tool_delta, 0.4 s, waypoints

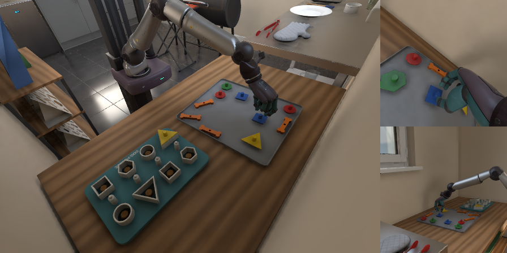R 253 503 556, 0 100 0, 74 0 -68, 26, tips 15 26 124, 24 67 125, 6 67 125, -9 40 66, -21 39 60. Base. Camera 564, -5 72 69, 100 7 0

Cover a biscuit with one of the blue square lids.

R498499526500500500501t500500500i500500500m500500500r500500499l500500500 B500500500
